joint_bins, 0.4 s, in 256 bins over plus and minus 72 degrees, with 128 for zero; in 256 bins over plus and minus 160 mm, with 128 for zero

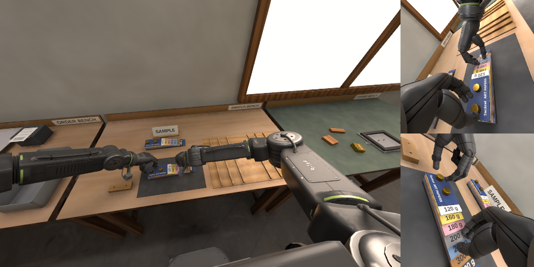R joints 69 25 -102 96 33 -48 62, 506 13 28, 2 2 -100, 84 55 2, 15, tips 13 26 105, 18 53 105, 3 53 105, -11 54 102, -23 55 92. L joints 94 47 -129 101 84 -18 1, 501 161 59, -1 0 -100, -59 81 0, 25, tips 13 -20 104, 20 -58 105, 6 -58 106, -9 -34 55, -18 -33 50. Torso joints 797. Base. Camera 130 -14 625, 70 -12 -70, -17 -98 0

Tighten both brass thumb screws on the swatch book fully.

128 128 128 128 128 128 128 59 128 128 128 127 127 128 129 127 128 128 128 128 128 128 128 111 133 146 133 83 113 177 81 128 128 128 128 128 128 128 128 128 128 128 128 128 128 128 128 128 128 128
